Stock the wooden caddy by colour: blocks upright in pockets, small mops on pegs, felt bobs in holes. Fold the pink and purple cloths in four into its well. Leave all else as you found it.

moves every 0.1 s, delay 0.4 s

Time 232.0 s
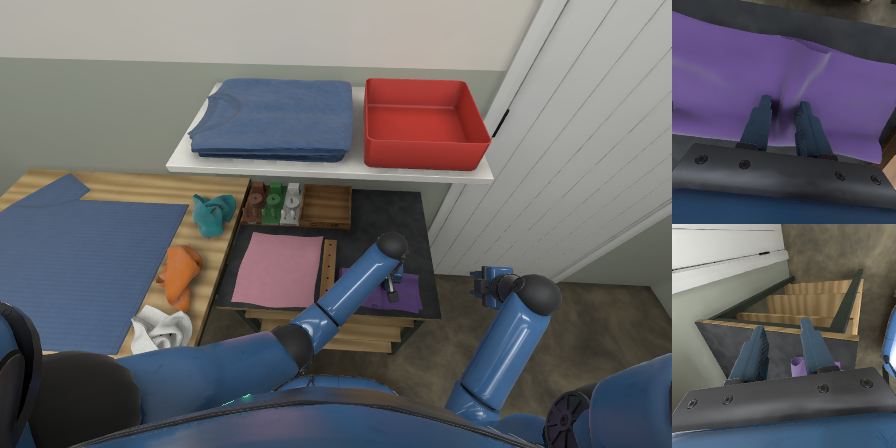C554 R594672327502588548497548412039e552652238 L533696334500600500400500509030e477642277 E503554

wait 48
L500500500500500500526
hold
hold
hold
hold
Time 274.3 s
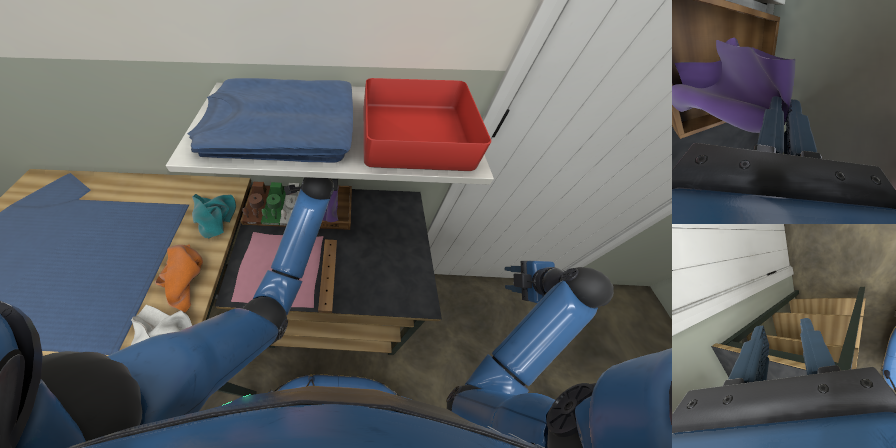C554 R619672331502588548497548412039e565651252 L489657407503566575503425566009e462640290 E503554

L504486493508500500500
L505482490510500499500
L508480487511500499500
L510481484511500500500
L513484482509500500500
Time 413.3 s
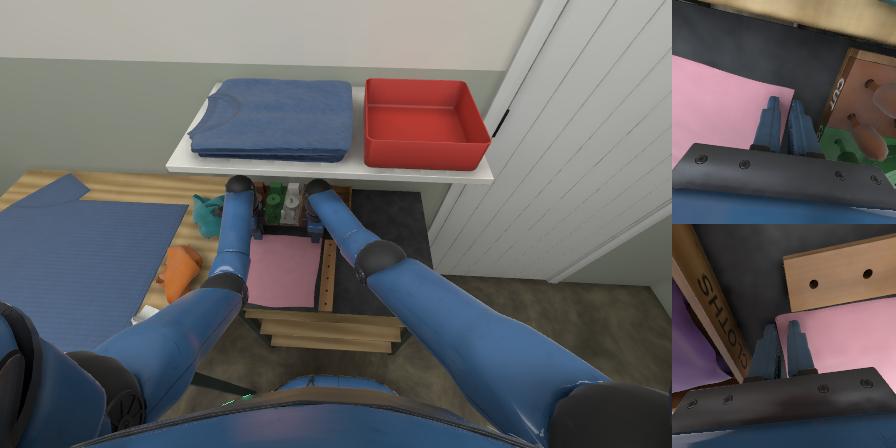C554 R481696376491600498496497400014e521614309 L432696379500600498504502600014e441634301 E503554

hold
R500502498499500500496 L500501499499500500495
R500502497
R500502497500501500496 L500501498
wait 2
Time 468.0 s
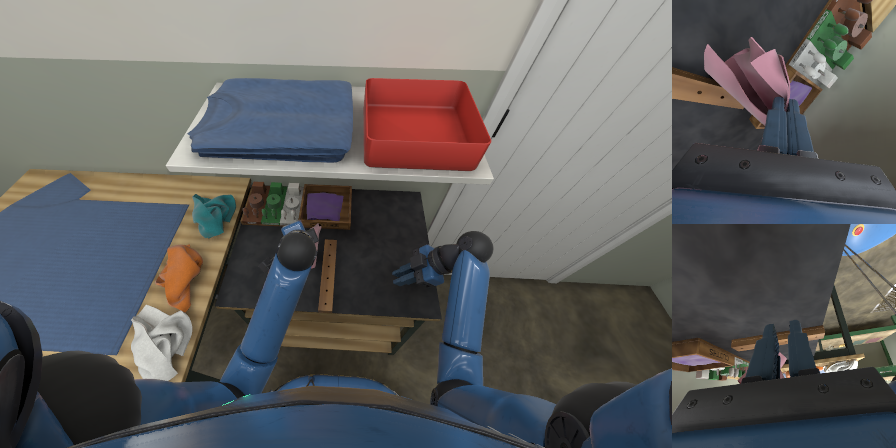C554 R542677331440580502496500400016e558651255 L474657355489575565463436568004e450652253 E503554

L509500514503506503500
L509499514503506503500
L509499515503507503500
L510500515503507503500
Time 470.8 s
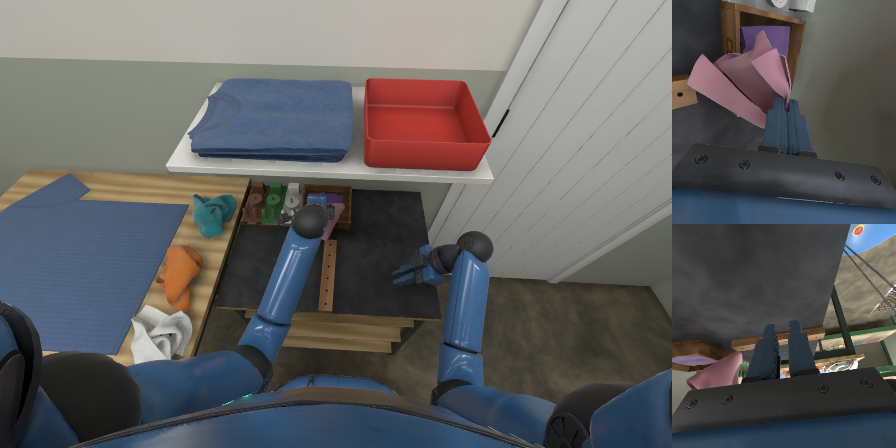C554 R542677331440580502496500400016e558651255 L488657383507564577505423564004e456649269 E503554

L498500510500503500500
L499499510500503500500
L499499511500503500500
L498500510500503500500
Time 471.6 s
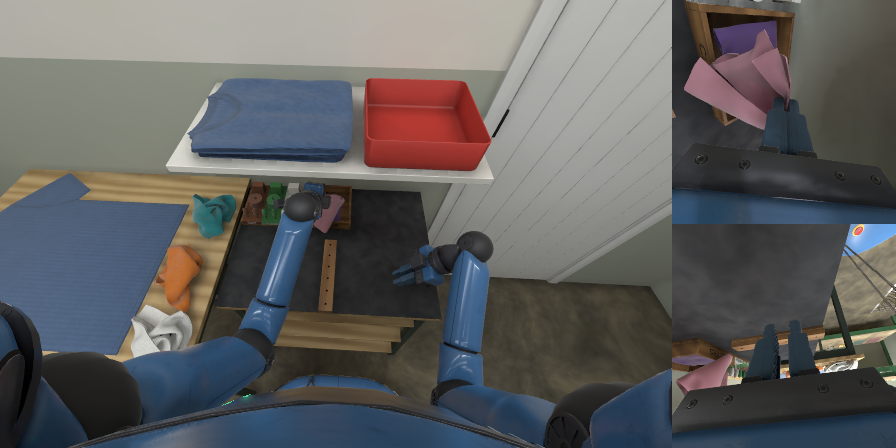C554 R542677331440580502496500400016e558651255 L487657393514564575512423563004e456647276 E503554

L499500511500503500500
L498500510499503500500
L498500510500503500500
L498500510500503500500
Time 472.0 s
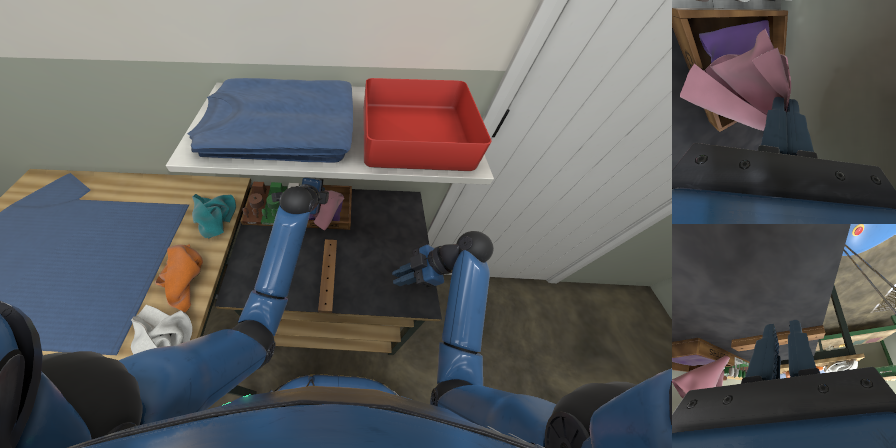C554 R542677331440580502496500400016e558651255 L486657397517564574515424563004e456646280 E503554

L498500510500503500500
L498500510500504500500
L499500510500504500500
L498500511500503500500
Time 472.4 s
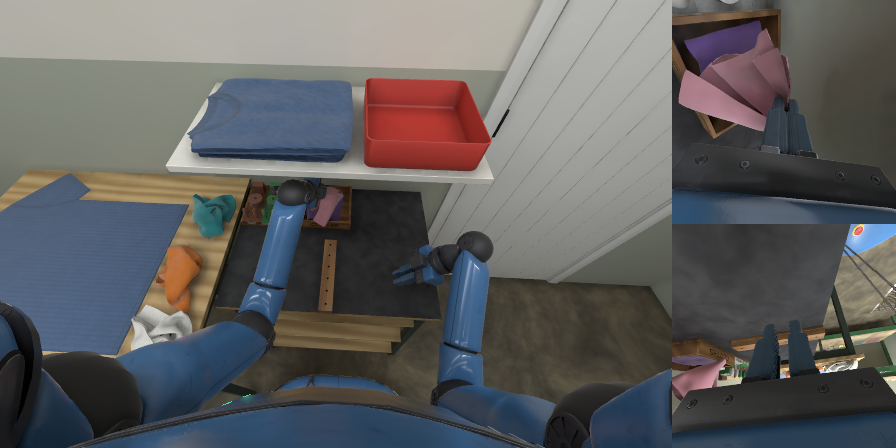C554 R542677331440580502496500400016e558651255 L485658403521565573518424562004e456643285 E503554

L498500510500503500500
L498500509500503500500
L498500509500503500500
L499500508
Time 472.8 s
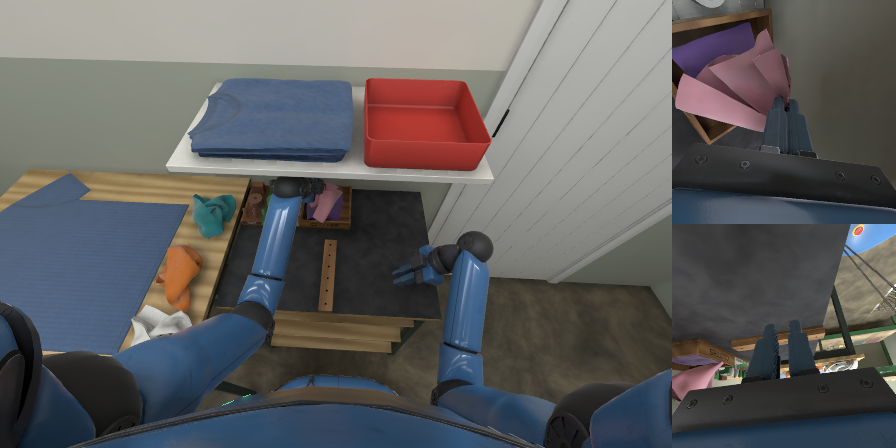C554 R542677331440580502496500400016e558651255 L485658407525565572521424561004e455642288 E503554

L499499506500502501500
hold
L500500501
hold
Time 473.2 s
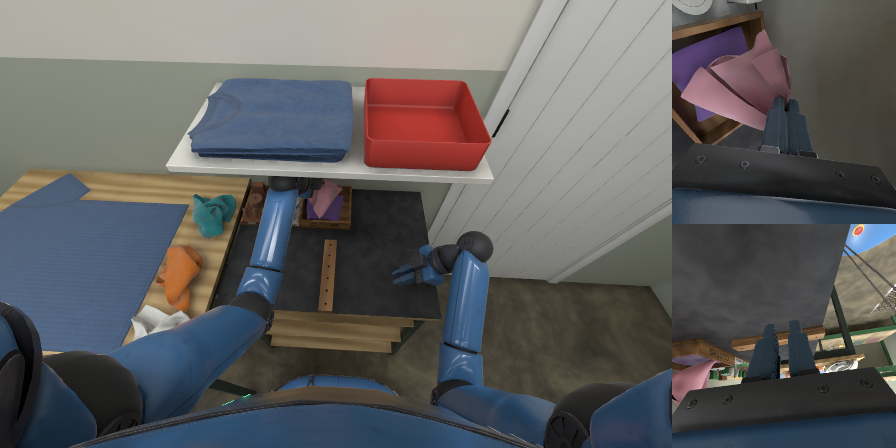C554 R542677331440580502496500400016e558651255 L484658411528565571524424561004e455640293 E503554

hold
hold
hold
hold
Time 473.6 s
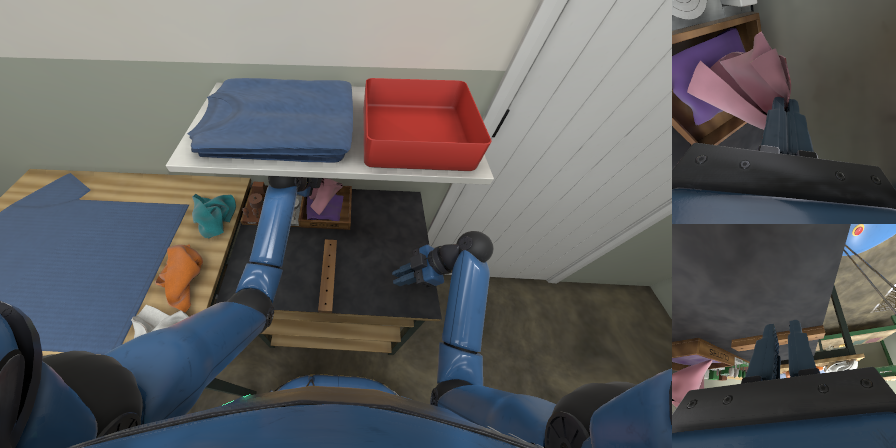C554 R542677331440580502496500400016e558651255 L484658412528565570525424560004e455639294 E503554

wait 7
L499499501
L497498503
L496497505501501499500
L495497506
L495497506501501500500
L495497506501501500500
L495499506
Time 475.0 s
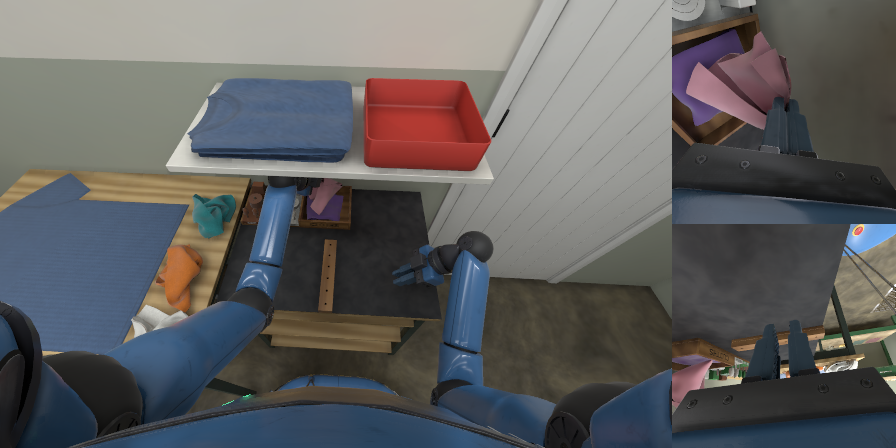C554 R542677331440580502496500400016e558651255 L483658413529565570525424560004e454638295 E503554

L495500506500501500500
L496500506
L496500506
L496501506
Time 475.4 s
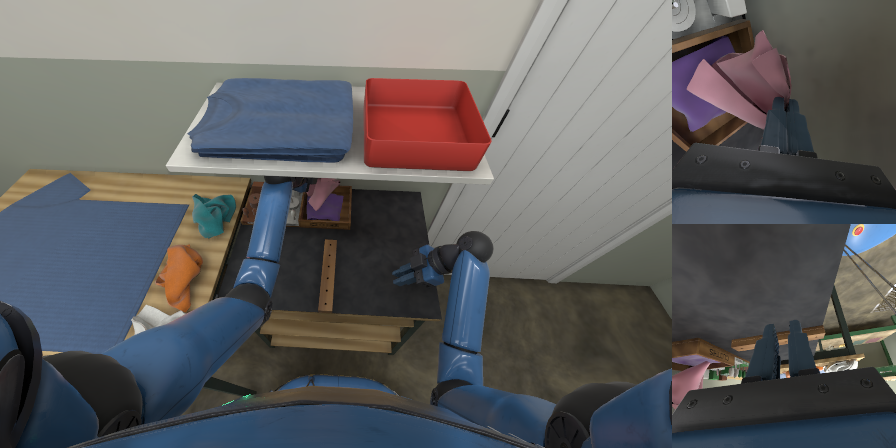C554 R542677331440580502496500400016e558651255 L481657416530564571525423559004e454637297 E503554

L497501505
L498502502500501500500
L500503500
L501504500
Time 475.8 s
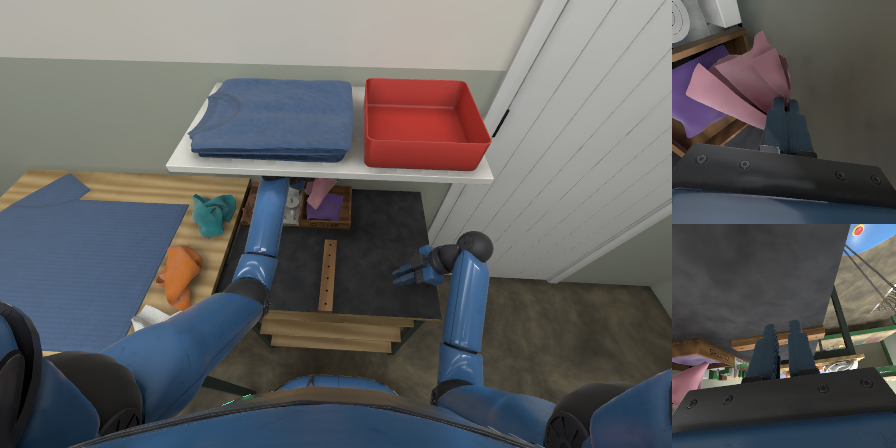C554 R542677331440580502496500400016e558651255 L479657418531564570526423559004e453636299 E503554

L502505501499500501500
L502506501
L502506500
L502506500499500500500
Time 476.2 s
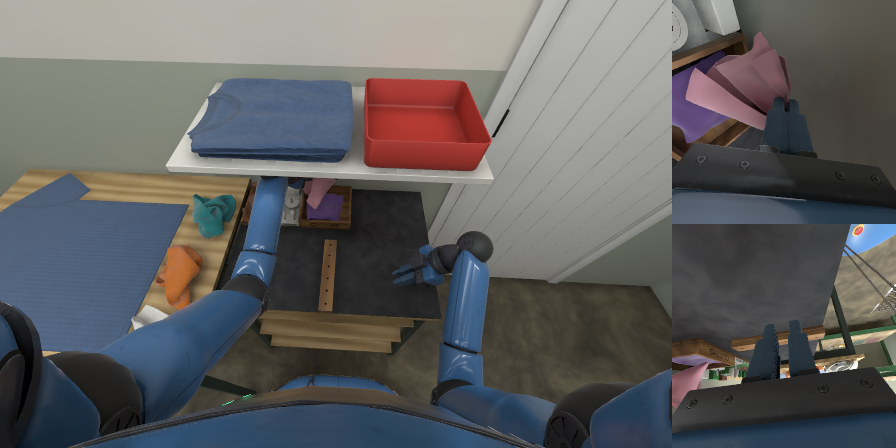C554 R542677331440580502496500400016e558651255 L478658420531564570526423559004e452635300 E503554

L502505500
L503504500499500501500
L503505499499499501500
L503505500498499501500
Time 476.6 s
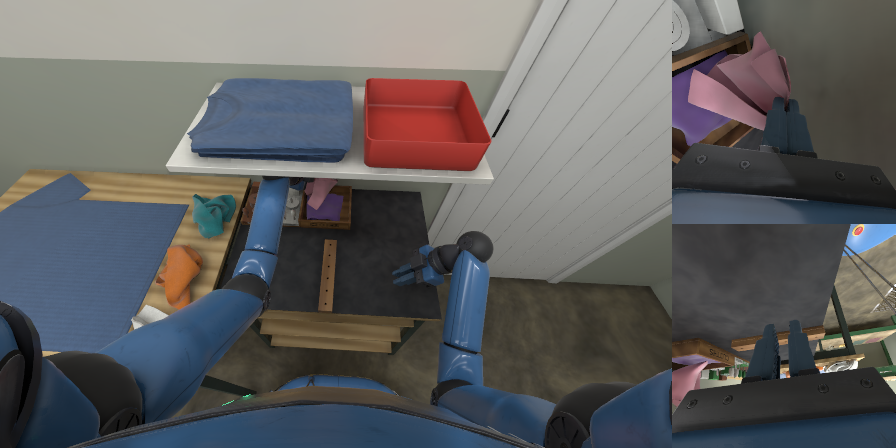C554 R542677331440580502496500400016e558651255 L479661420531565569527424559004e453635301 E503554

L503505500
L504504500499500501500
L504505499499500501500
L504504500499499501500
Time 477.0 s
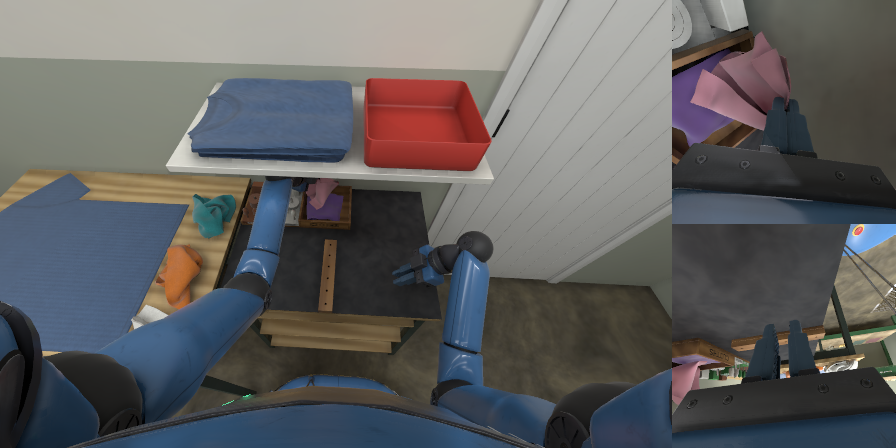C554 R542677331440580502496500400016e558651255 L480663420530566569527425561004e454634301 E503554

L503504500499499500500
L503503500499500500500
L502503500499500501500
hold
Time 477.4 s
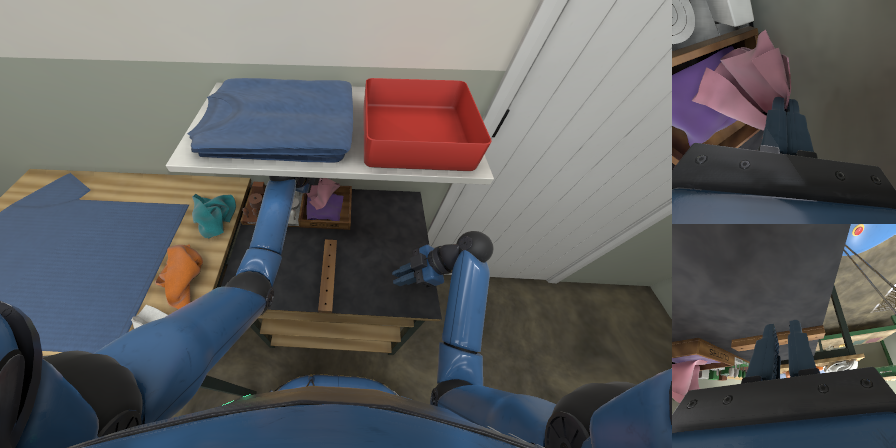C554 R542677331440580502496500400016e558651255 L482665420529568567527427563004e454634302 E503554

hold
hold
hold
L501497499501500499500
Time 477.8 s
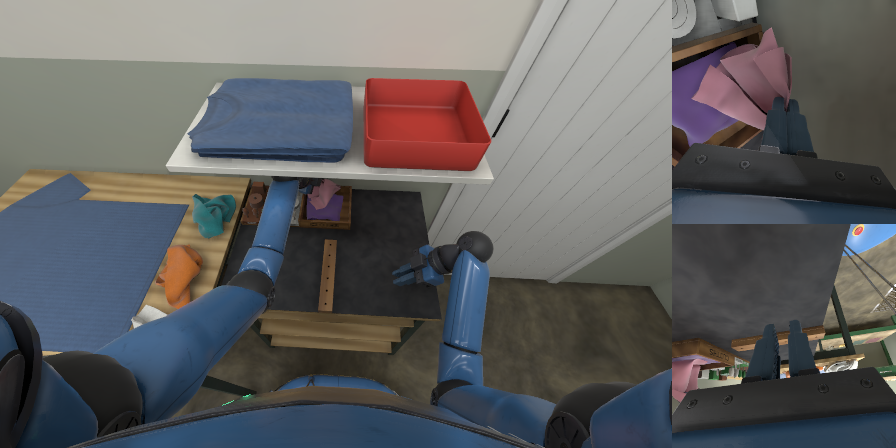C554 R542677331440580502496500400016e558651255 L483667420528569566527428564004e455633302 E503554

L502493499
L503489498503500499500
L503486498504500498500
L504487498504500498500
L505487498504499498500
L508487498504499498500
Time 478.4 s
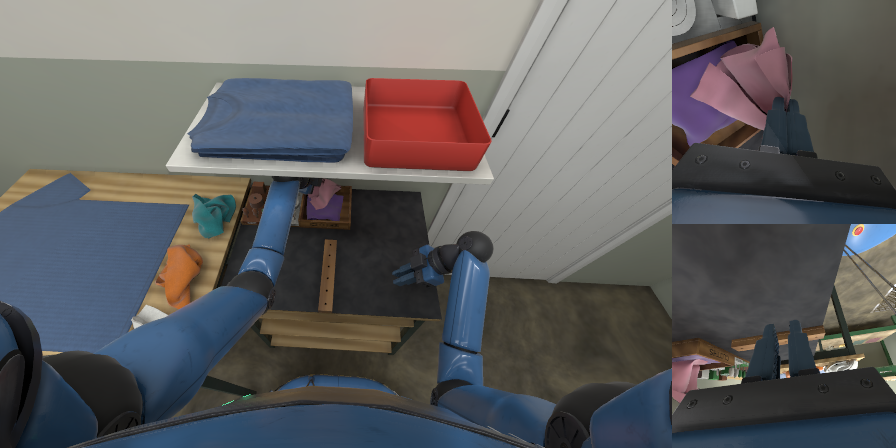C554 R542677331440580502496500400016e558651255 L483666420528569567527428564004e455633302 E503554

L509488498504500499500
L510491498504500499500
L512493498503499499500
L513493499503499499500
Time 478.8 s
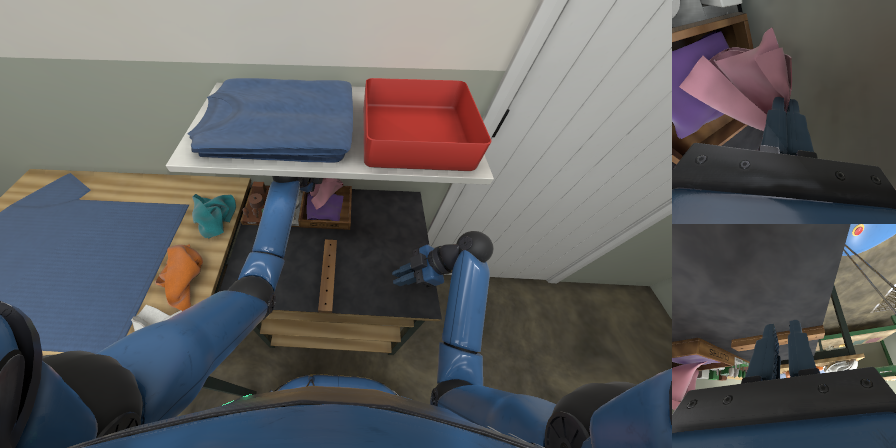C554 R542677331440580502496500400016e558651255 L485660419529564571524423559004e456635300 E503554

L513494499503499499500
L513495498503500499500
L513495498502500499500
L513497499501499499500
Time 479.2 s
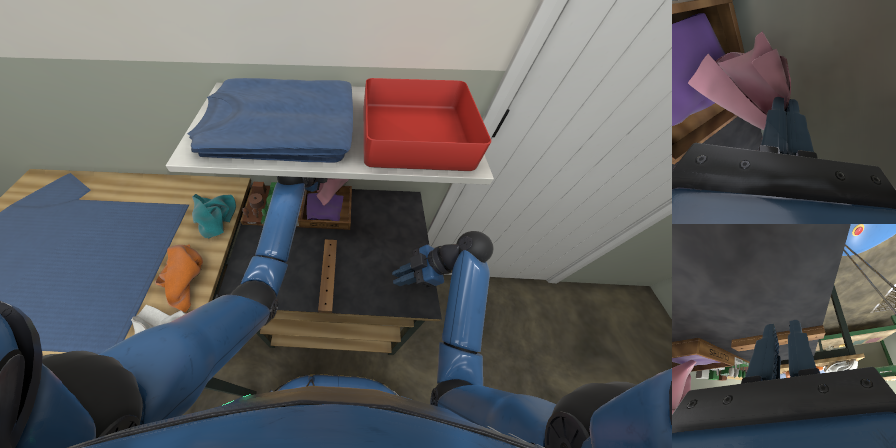C554 R542677331440580502496500400016e558651255 L490656419530560575522420555004e457636298 E503554

L513498499
L514499499
L514499499
L514499499500499500500
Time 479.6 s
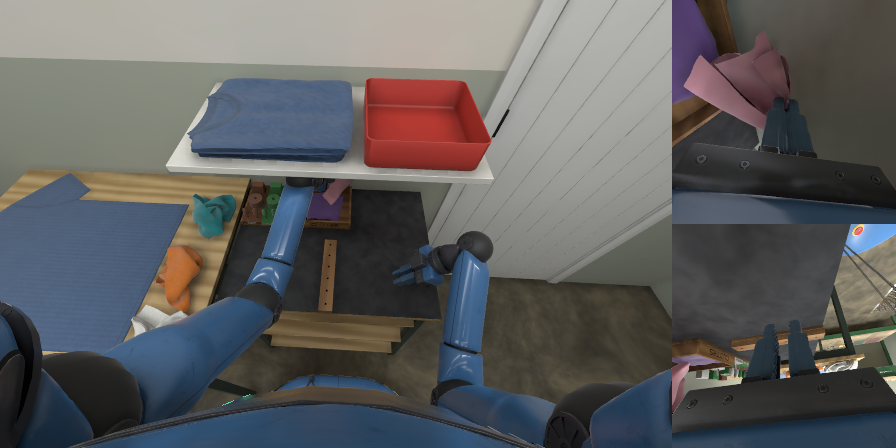C554 R542677331440580502496500400016e558651255 L496654418530556577520417552004e460637297 E503554

L513500499
L513501499
L514500499
L514500499500499500500
